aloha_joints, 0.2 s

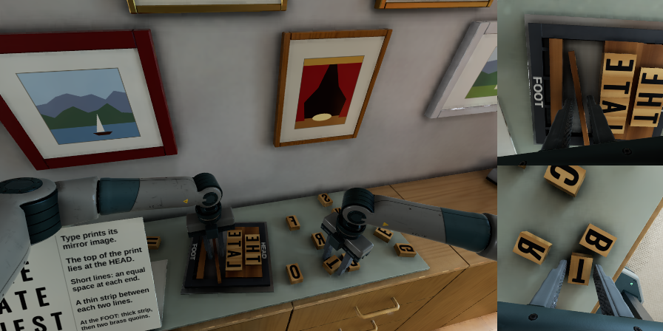R joints 46 63 -67 120 -116 84 125, 481 -356 37, 0 0 -100, -94 -33 0, 48. L joints 80 14 -104 89 -97 74 78, 584 -3 45, -7 0 -100, 1 -100 0, 25. Torso joints 895. Base. Camera 165 -20 718, 77 -16 -62, -20 -98 0
[1.388, 0.237, -1.810, 1.561, -1.695, 1.296, 1.369, 0.19, 0.794, 1.093, -1.164, 2.087, -2.026, 1.471, 2.176, 0.38, 0.895, 0.000, 0.000, 0.000]

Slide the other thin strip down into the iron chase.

[1.383, 0.237, -1.812, 1.559, -1.700, 1.291, 1.369, 0.19, 0.794, 1.093, -1.164, 2.087, -2.026, 1.471, 2.176, 0.38, 0.895, 0.000, 0.000, 0.000]
